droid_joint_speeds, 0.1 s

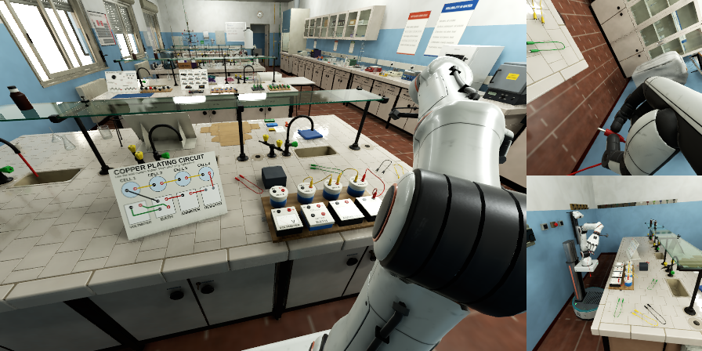R joints 42 4 83 -67 89 8, 349 -470 1274, -39 -10 -91, 18 -98 3, 0, tips 25 52 154, 26 78 157, 9 64 90, -15 61 81, -31 59 73. Torso joints 516. Base. Camera 25 141 1599, 80 -15 -58, -18 -98 0

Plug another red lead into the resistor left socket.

[0.00, 0.00, 0.00, 0.00, 0.00, 0.00, 1.00, 0.000, 0.000, 0.000, 0.000, 0.000, 0.000, 0.000, 0.000, 0.000, 0.000, 0.000, 0.000, 0.000, 0.000, 0.000, 0.000, -0.053, 0.052, 0.01]
